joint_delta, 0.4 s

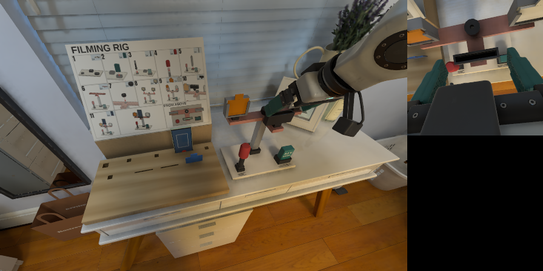R joints 59 103 -84 106 -96 63 -144, 872 9 1030, 55 16 -82, 29 -96 0, 94. Torso joints 330. Base. Head 4 44. Camera 524 200 1255, 71 5 -70, 7 -100 0

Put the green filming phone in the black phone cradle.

R499506505509502505512500 E500500
